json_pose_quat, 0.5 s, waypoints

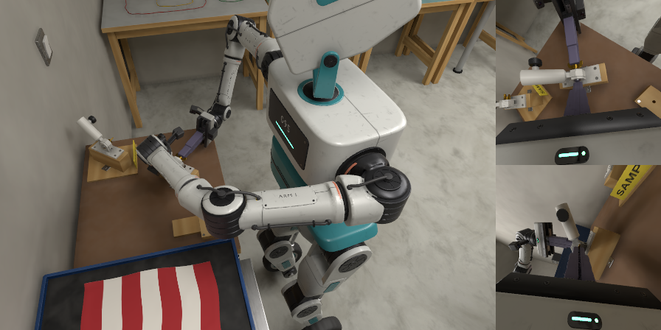R 362 -298 86, 74 68 0, 11 -12 -99, 3. L 414 -249 90, -15 -49 -86, -65 70 -29, 0. Base. Camera 446 542 944, -24 -63 -74, -94 35 0
{"right": {"position": [0.362, -0.298, 0.086], "rotation": [0.622, -0.667, 0.230, -0.338], "gripper": 0.003}, "left": {"position": [0.414, -0.249, 0.090], "rotation": [0.158, 0.319, -0.909, 0.216], "gripper": 0.000}, "base": [0.000, 0.000, 0.000]}

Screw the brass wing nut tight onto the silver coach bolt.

{"right": {"position": [0.361, -0.300, 0.086], "rotation": [0.694, -0.570, 0.417, -0.139], "gripper": 0.000}, "left": {"position": [0.411, -0.251, 0.091], "rotation": [0.164, 0.314, -0.909, 0.219]}}
